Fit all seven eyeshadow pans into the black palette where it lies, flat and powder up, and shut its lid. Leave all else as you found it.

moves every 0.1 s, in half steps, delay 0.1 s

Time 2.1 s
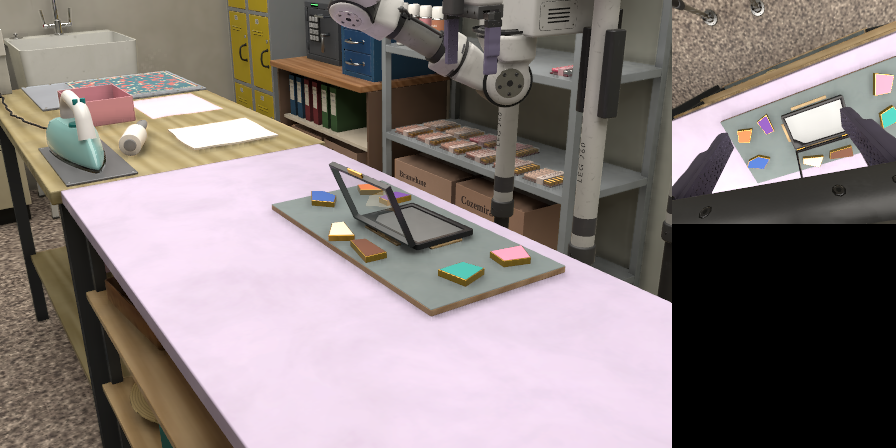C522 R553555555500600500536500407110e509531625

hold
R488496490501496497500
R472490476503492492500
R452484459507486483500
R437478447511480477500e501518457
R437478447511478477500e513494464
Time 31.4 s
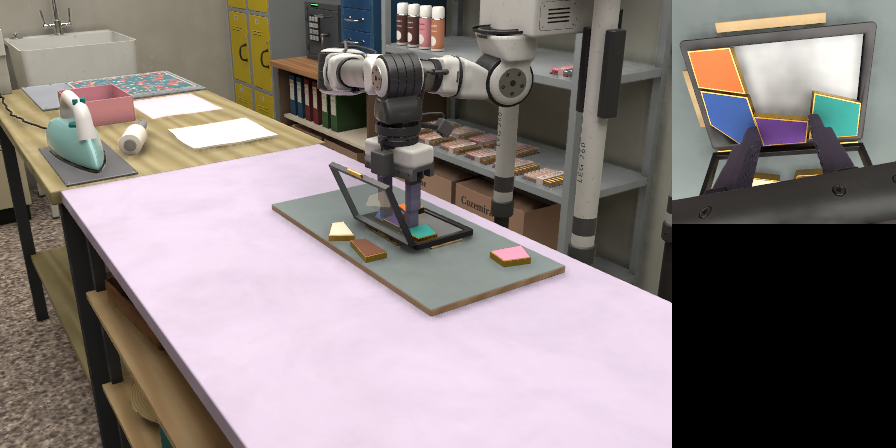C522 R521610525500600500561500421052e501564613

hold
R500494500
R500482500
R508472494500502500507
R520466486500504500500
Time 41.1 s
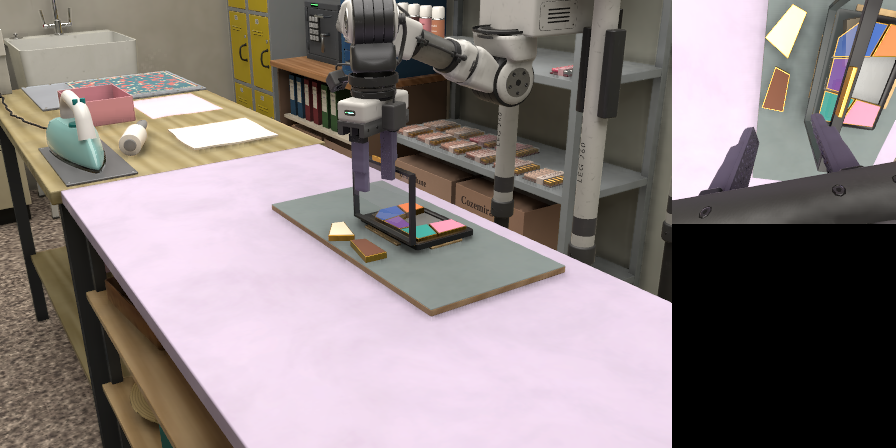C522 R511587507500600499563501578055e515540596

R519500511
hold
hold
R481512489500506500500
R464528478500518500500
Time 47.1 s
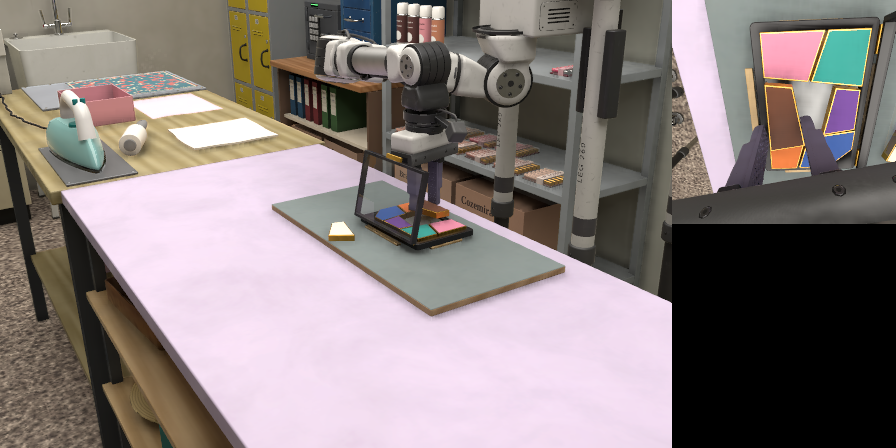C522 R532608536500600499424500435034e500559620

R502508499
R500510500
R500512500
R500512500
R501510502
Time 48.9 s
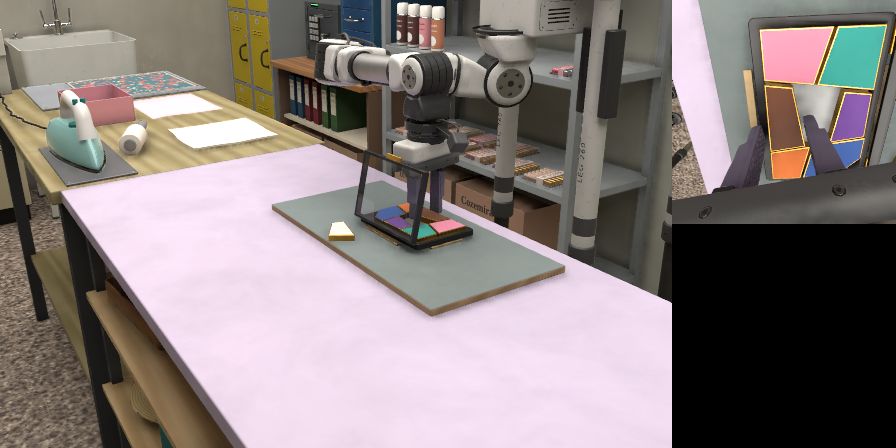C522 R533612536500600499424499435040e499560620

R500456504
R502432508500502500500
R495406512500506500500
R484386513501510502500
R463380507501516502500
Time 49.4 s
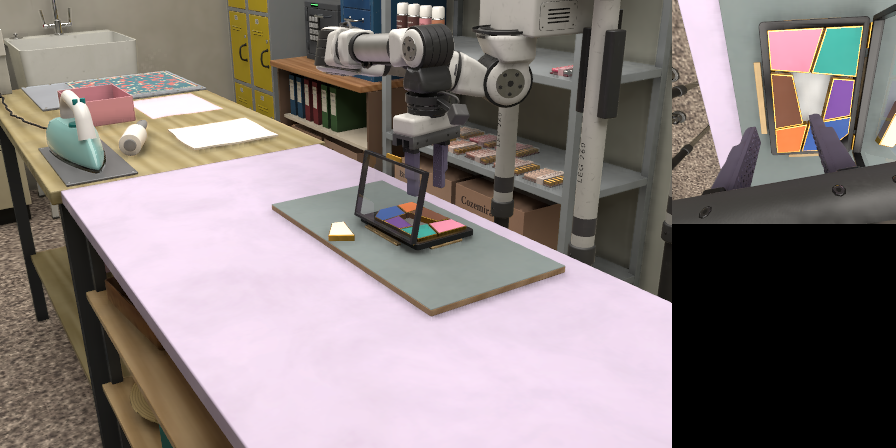C522 R533599538500600499423499436058e500554621

R444388500502520499500
R423414490502522499500
R409444479502522499500
R403486469500524500500
R403522460500524500500
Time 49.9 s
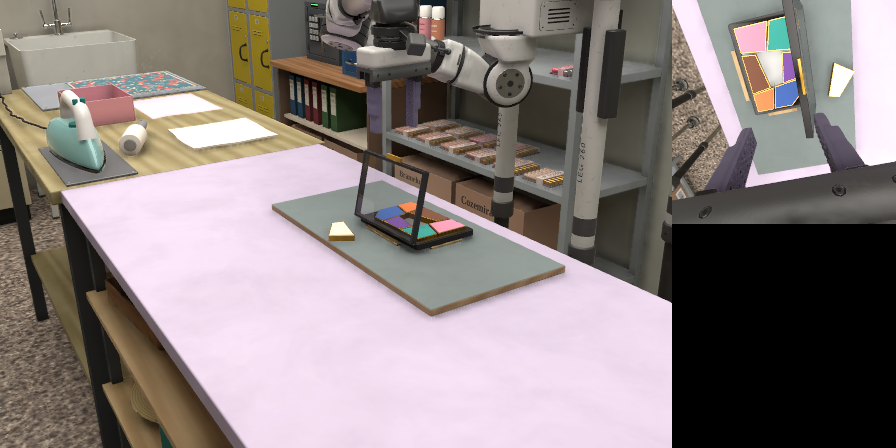C522 R517574537500600500413500450060e504542622

R412560455501524502500
R425590451500522500500
R450612454500520500500
R472622458500516500500
R493608470499512503500
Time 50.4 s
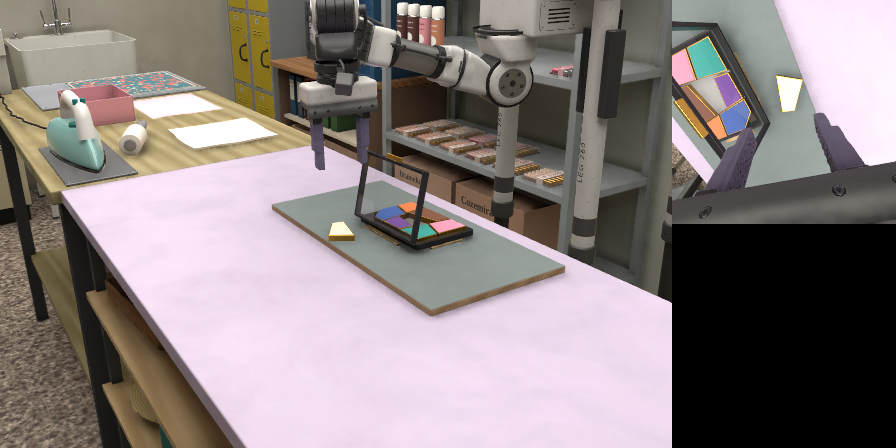C522 R497589526500600501405501469060e504549613

R503586480499506503500
R504550491e495532494
R503522496e496520497
Re498506501
hold
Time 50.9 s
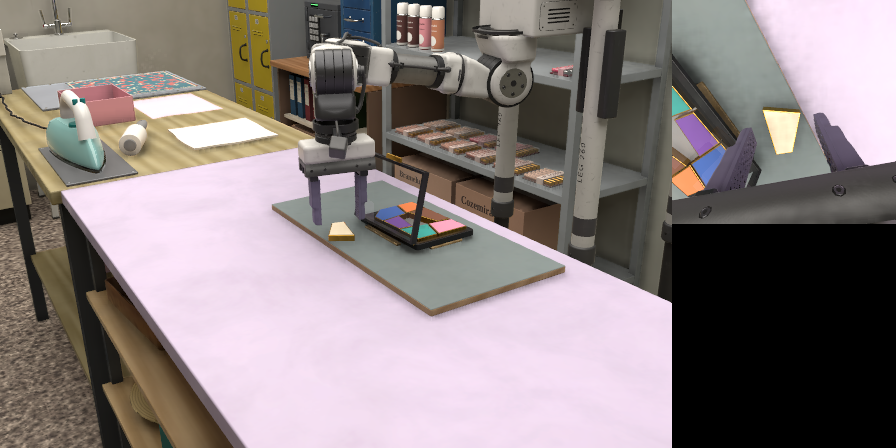C522 R496607521499600501403500474060e502559610

R500500500500502500489
R500506500
R500516500500500500500
R500522500
R500522500
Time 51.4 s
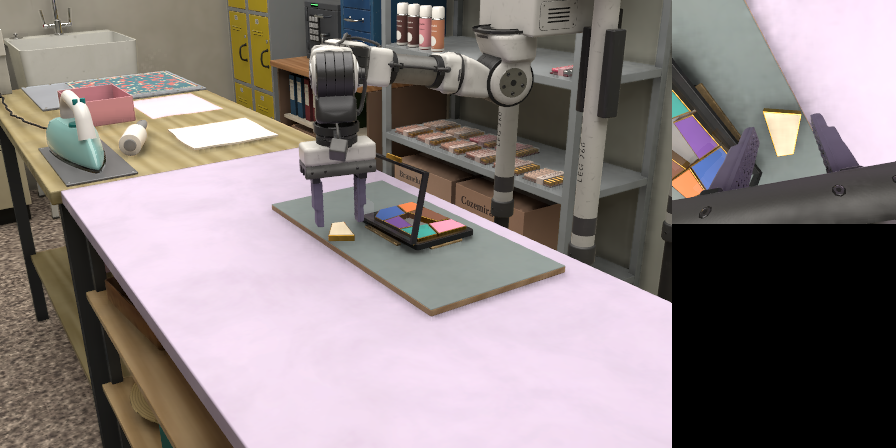C522 R497609521499600501403499475049e502560611

R500518500
R500512500
R500506500
hold
R500500500500500500488
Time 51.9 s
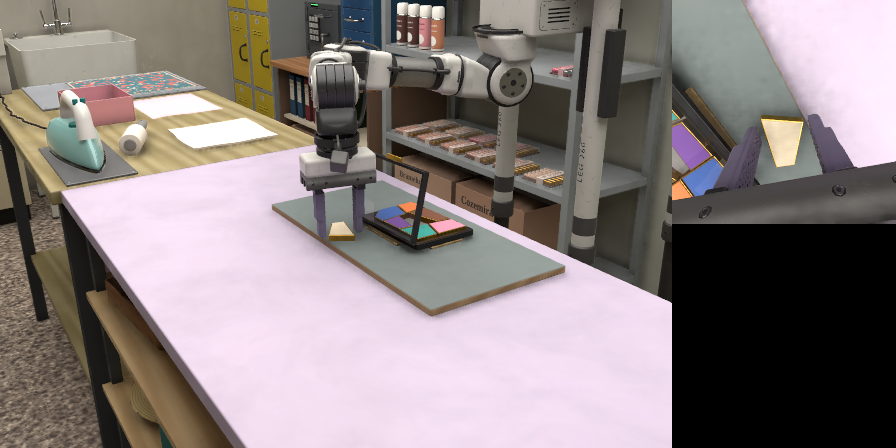C522 R497613521499600501403499474049e502561611

hold
hold
hold
hold
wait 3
R500474500
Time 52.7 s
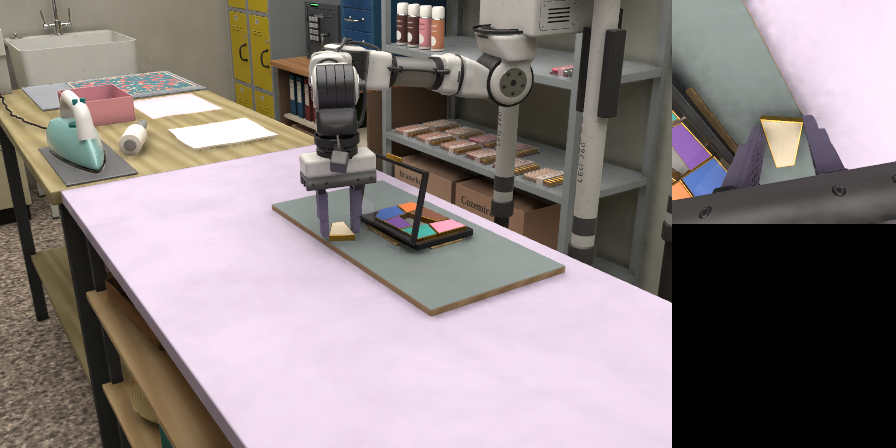C522 R497613521499600501403499474039e502561611

R502444499500498500500
R510408502500496500500
R516412501500494500500
R512448501
hold
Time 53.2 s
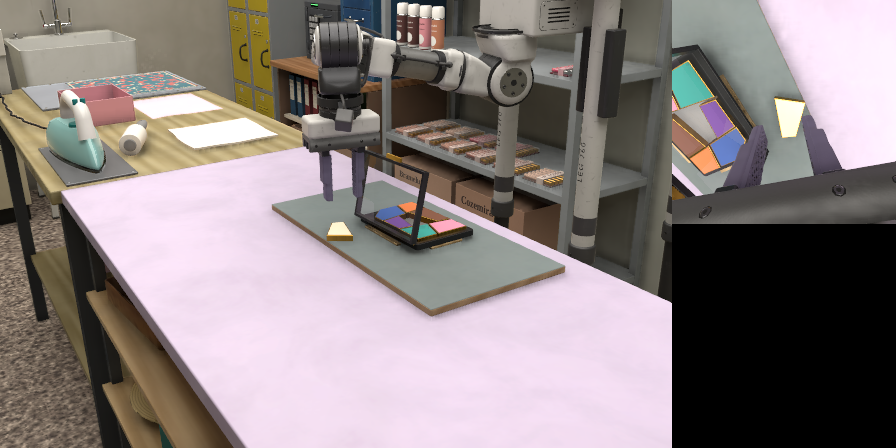C522 R499596521499600500404499472037e503554610

hold
R504472498500500500523
R513442498500498500500
R531416504500492500500
R548412516500488500500
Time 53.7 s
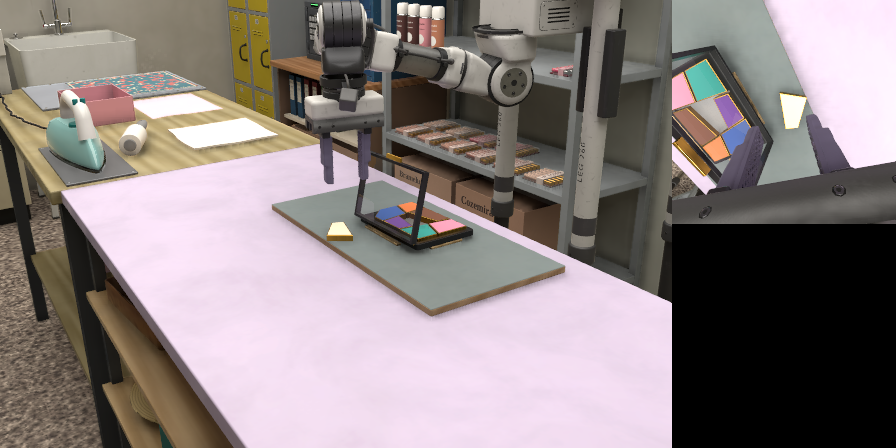C522 R500588521499600501404499471053e505550609

R571426533500484500500
R586452550500480500500
R599490557500476500500
R602520554501474497500
R590548535501478497500
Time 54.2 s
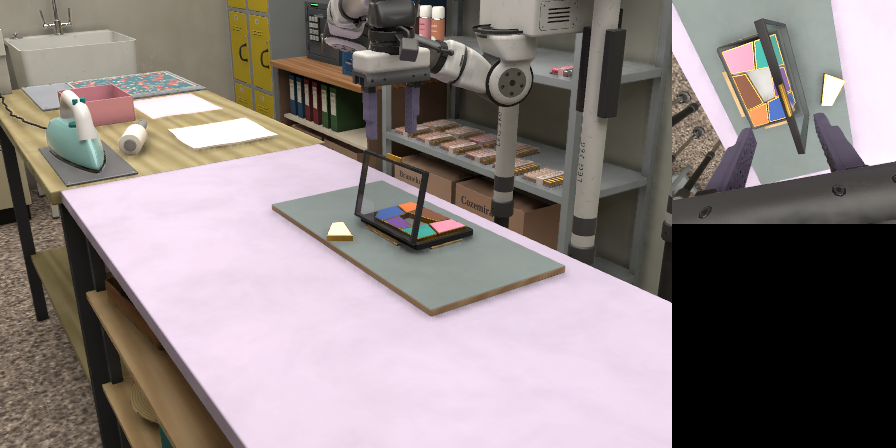C522 R521576531499600500411499455060e505542616

R567562513501482497500
R531554491501488497500
R498538479
R468516472500498500500
R453504470
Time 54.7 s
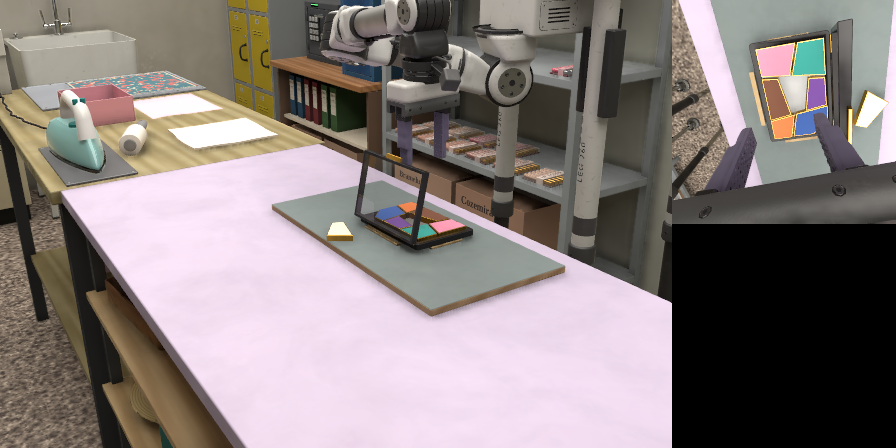C522 R530588532500600501417501445060e503547616

R443500468
R442504466
R445510467
R455514474
R474510484
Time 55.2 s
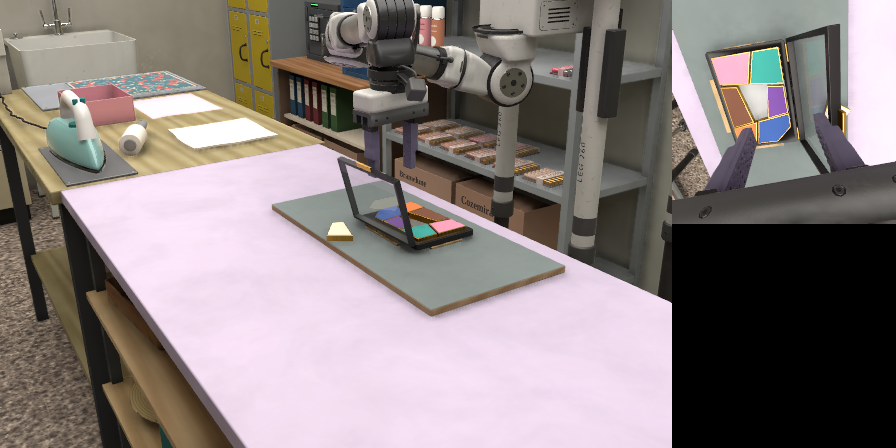C522 R516589524500600501417501445060e504549611

R490504494
hold
hold
R522504509500498500500
R547512517499496498500
R571532516497488499500
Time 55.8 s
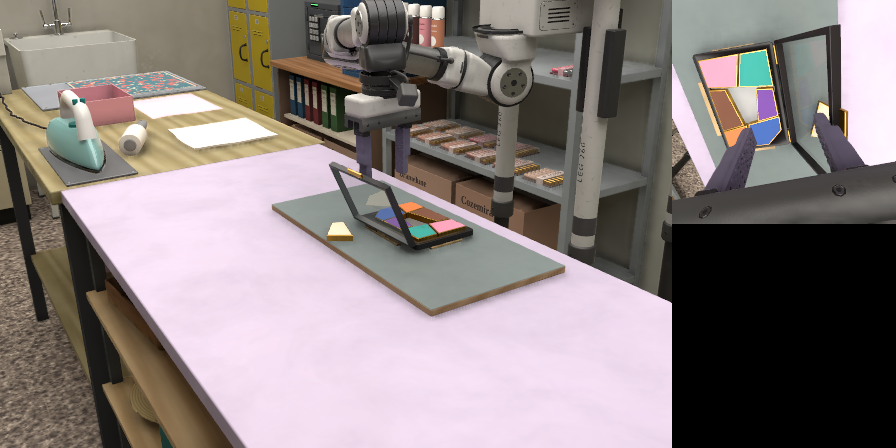C522 R516590523500600501417500444060e505550610

R577550510497484499500
R563558504498486501500
R537552501500490500500e495532494
R513532500
R504512500
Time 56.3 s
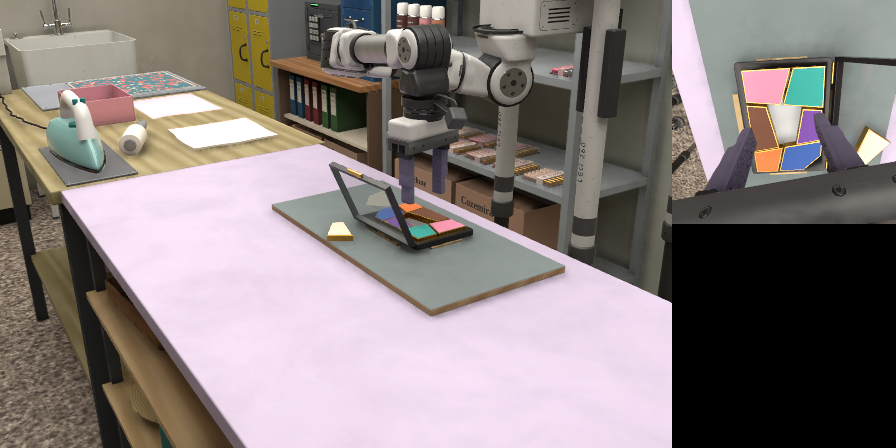C522 R531601525500600499423499436060e503555611

hold
R500500500
hold
hold
hold
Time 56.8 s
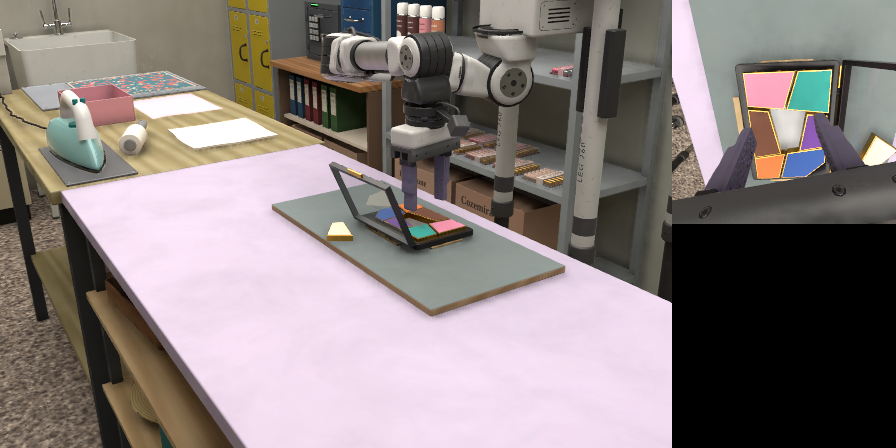C522 R531603525500600499424500435060e503557610

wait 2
R497500490502500495500
R495498482504500491500
R495500485
R497500495501498497500
hold
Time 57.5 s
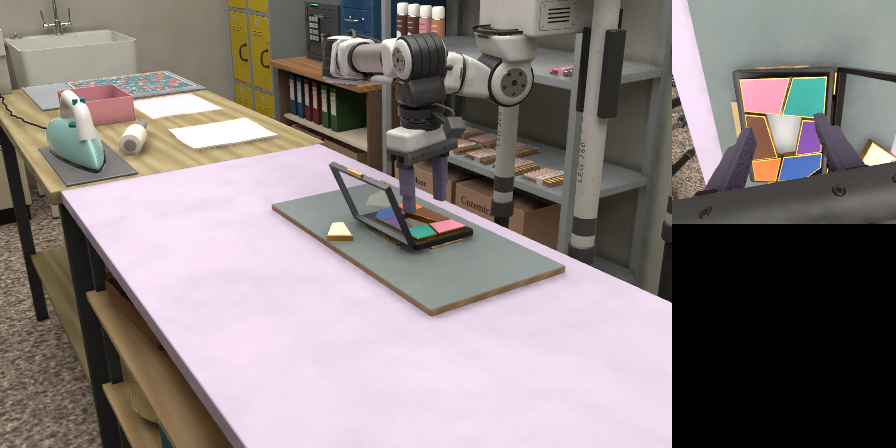C522 R531603523504600501424504435060e503558608

R500498500500500500500
R499494498500502500519
R499472498500506500500
R495444496500514500500
R481420489501538502500
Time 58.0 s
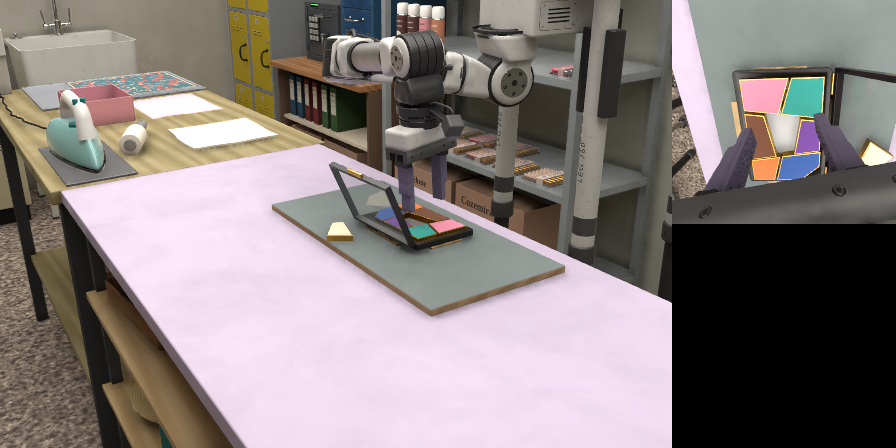C522 R530601522505600501423504436060e504557608

R461412482501564502500
R440422475501580502500
R424438474501586502500
R413458475502588504500
R408476477504590503500
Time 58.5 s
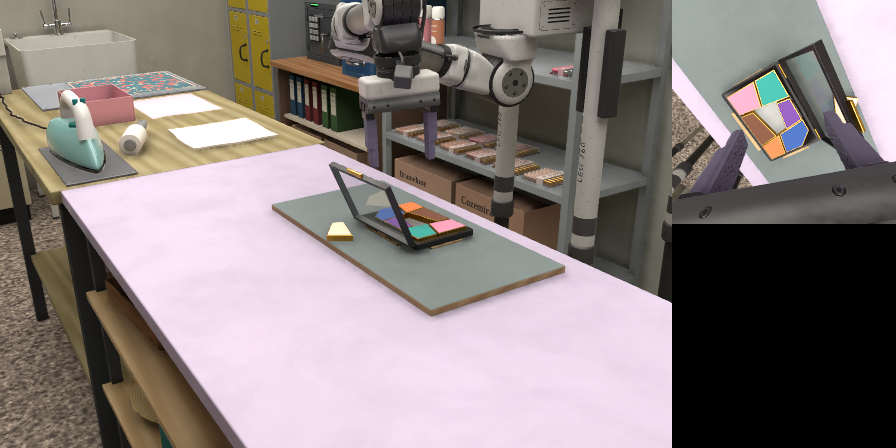C522 R519582518503600499401503485079e508545605

R405498481503590501500
R408520486503590501500
R419544496504584503500
R440558506504572503500
R474556515501548502500
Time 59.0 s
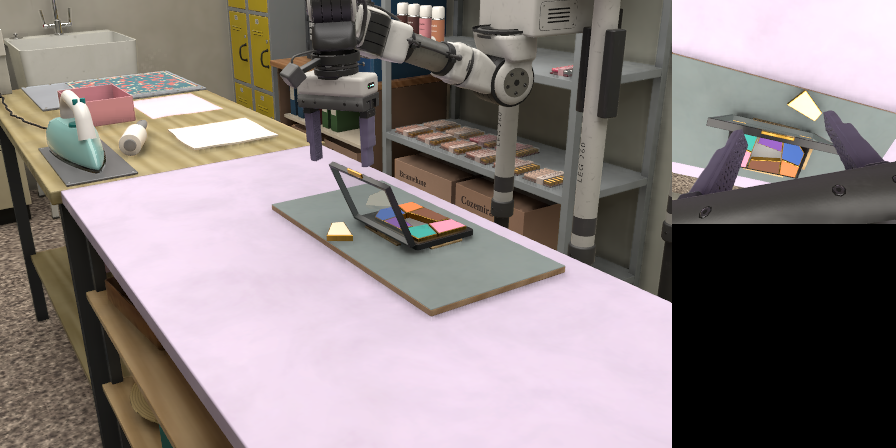C522 R496582514501600500420501560079e511544601

R506540521500524500500
R532512524498508501500
R545492526
R554482531
R556484534
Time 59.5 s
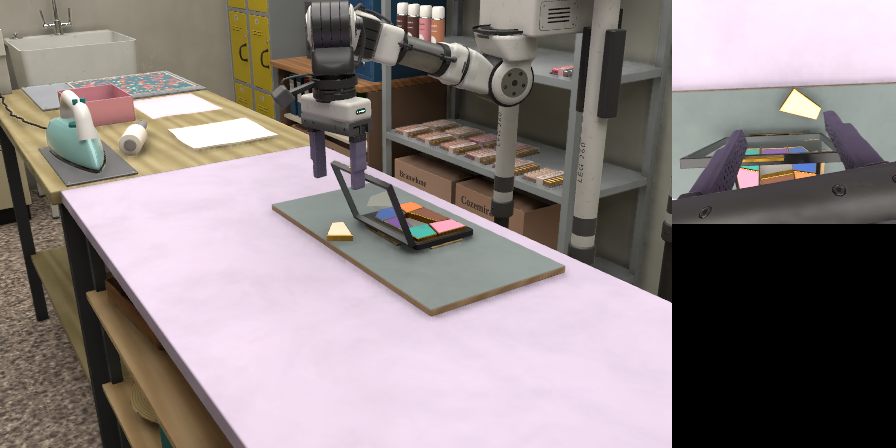C522 R498590519500600499436501577079e507545608

R555490533502500499500
R548496527
R529498517
hold
hold
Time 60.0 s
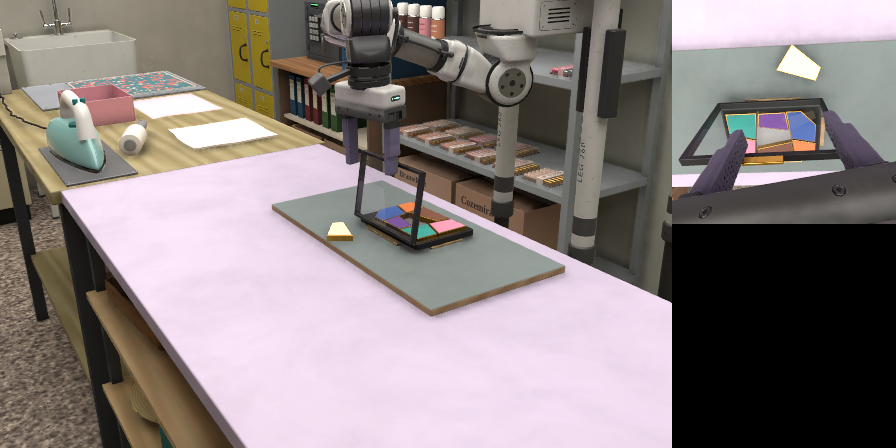C522 R510587526500600500436500577079e506541616

hold
hold
R502500499
hold
R502500499
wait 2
R480508492500510500500
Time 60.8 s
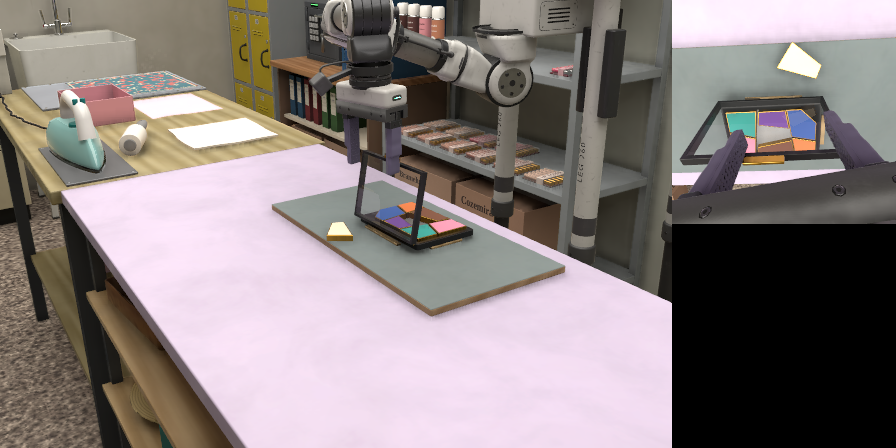C522 R510587526501600500436501577079e506541615

R461518486500524500500
R453536491500550500500e495518494
R454548499501570502500e492520502
R459560507501584502500
R466562508500582500500
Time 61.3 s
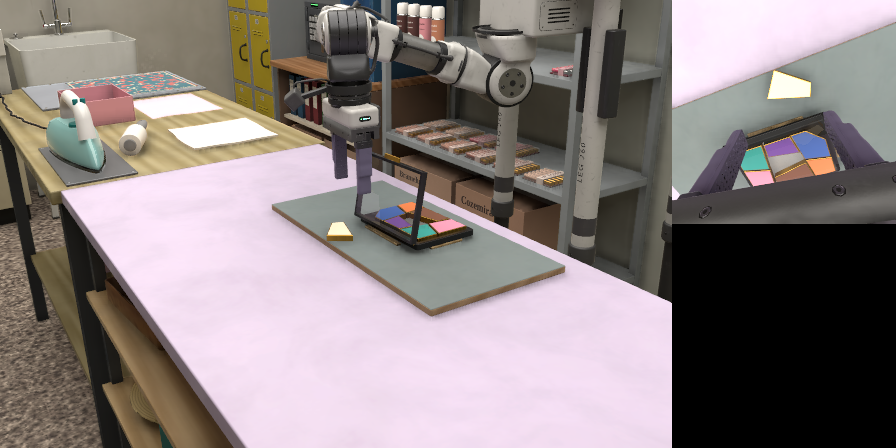C522 R501595525500600500469500595079e505544614

R477560507500564500500
R485552505500540500500
R494534501500520500500
hold
R500500500
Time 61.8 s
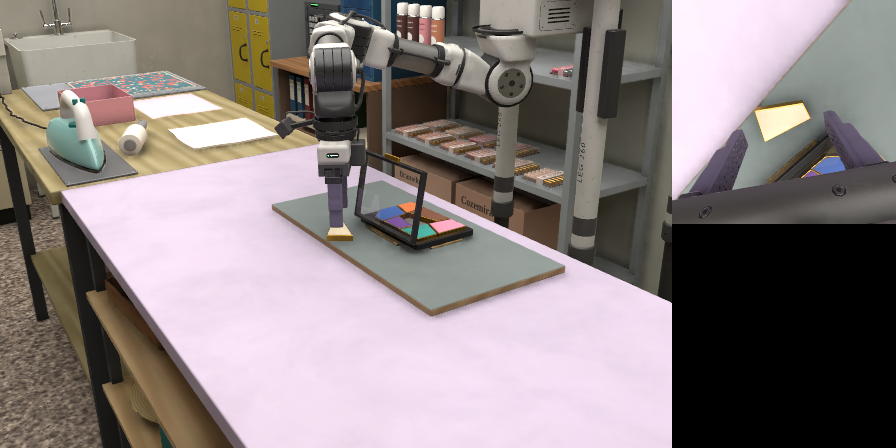C522 R496608526500600500511500599079e503548616

hold
hold
hold
R500510500500498500489
R500520500
R500526500
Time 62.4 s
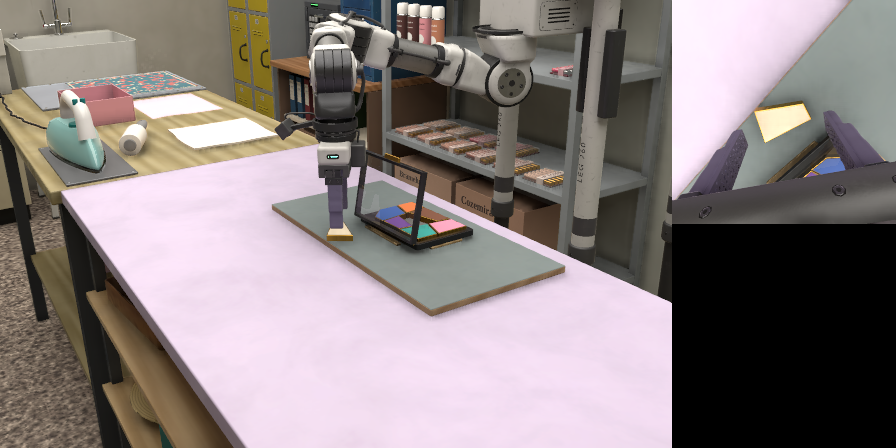C522 R496609526500600500510500600079e503549616

R500522500
R500516500
R500510500
hold
hold
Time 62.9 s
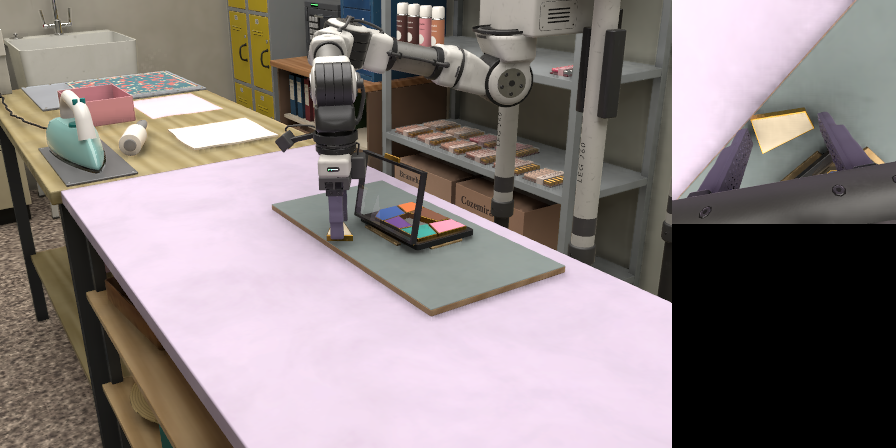C522 R496613526500600500510500600068e502551616

R500500500501500502488
hold
hold
hold
hold
hold
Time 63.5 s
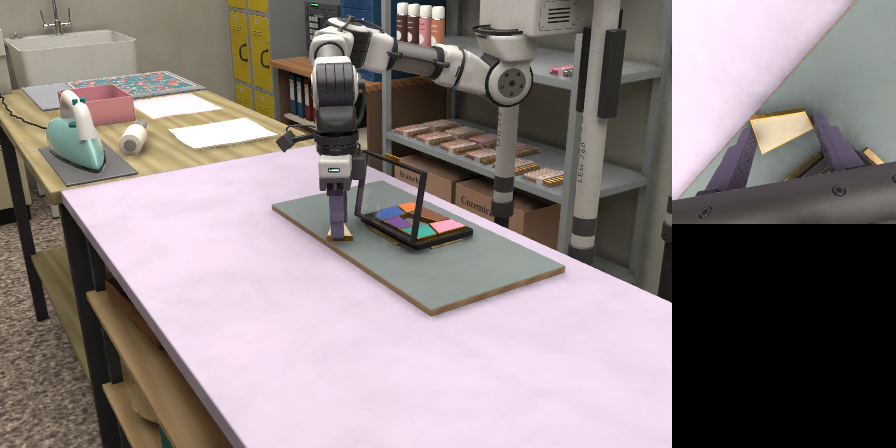C522 R496613526499600500510500600058e502551616

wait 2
R498474496
R495442491500504500500
R499404489500508500500
R505384493501514497500
R522374507501522497500
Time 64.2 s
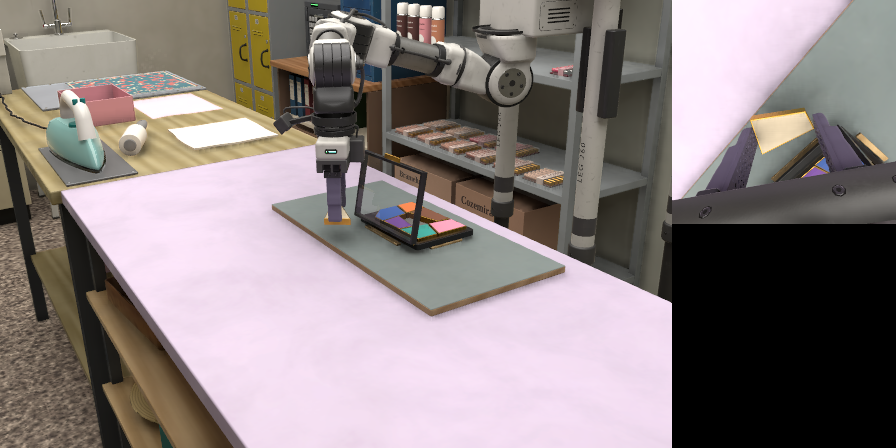C522 R496603525499600500512500599058e504546615

R541380524500528500500e515450517
R561402541501530502500e506464533
R576432549500532500500e501472542
R588472549502534499500e493494544
R594506548502532499500e490504539
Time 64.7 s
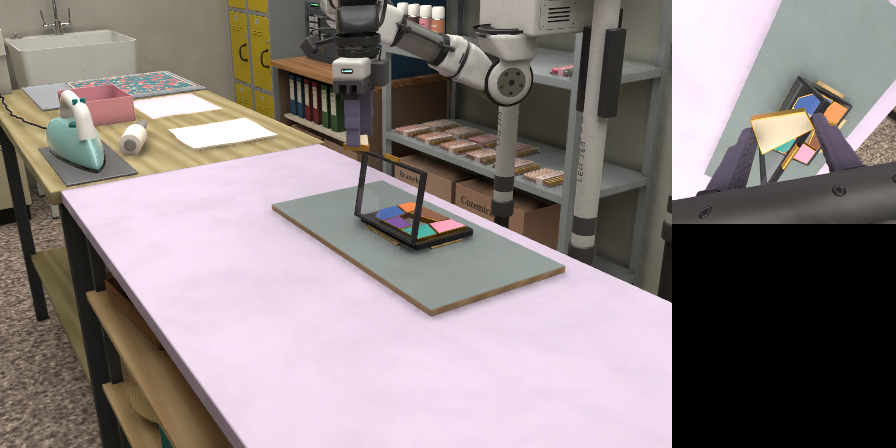C522 R507576531499600500535501594058e508535620

R588542536501528497500
R574564523501524497500
R544564507501516497500
R512548492
R478522480500502500500
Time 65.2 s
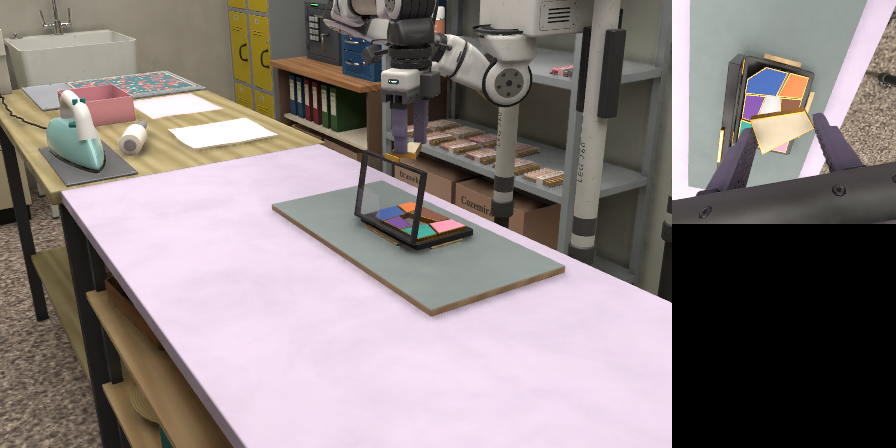C522 R527585539500600500556500583058e506536626

R457506473
R445500467
R442506466
R446510469
R455514474
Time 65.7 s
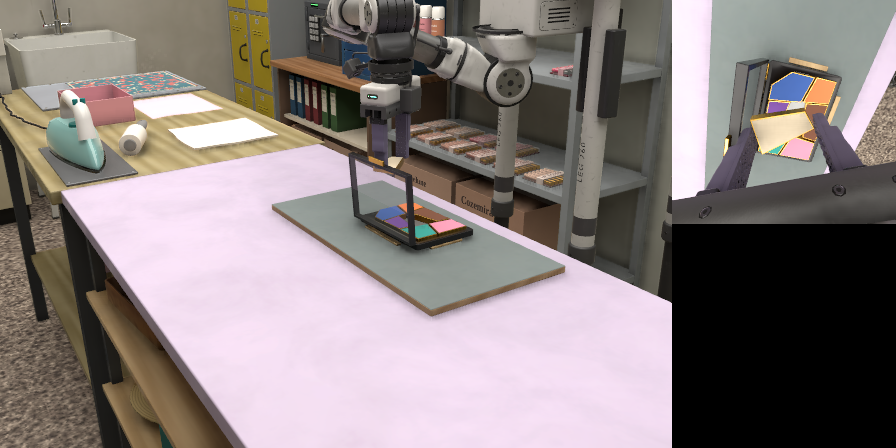C522 R517588532500600500556500583058e505539621

R472510485
hold
R499500498
hold
R503500501
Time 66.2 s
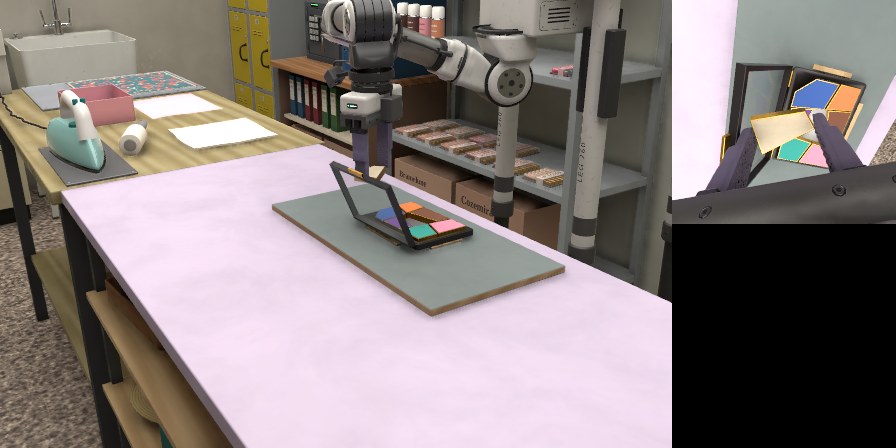C522 R511590529500600500556500583058e505541618

R518504509500492500500
R536510513498480501500
R547518512498456501500e490520507
R544526507500434500500
R541534501500422500500
